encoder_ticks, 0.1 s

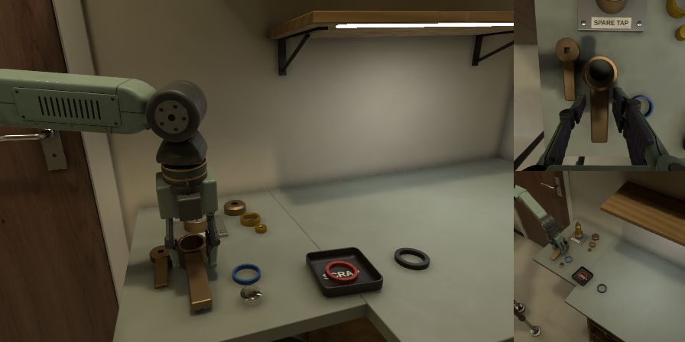R joints -46 109 79 137 78 86 -107, 544 -129 50, 15 4 -99, 25 -97 -1, 44. Torso joints 581. Camera 86 -233 339, 95 -1 -31, -3 -100 -4
1524,3286,2948,3610,2933,3029,828,44,581

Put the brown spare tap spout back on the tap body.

1530,3280,2974,3619,2958,3017,817,38,581
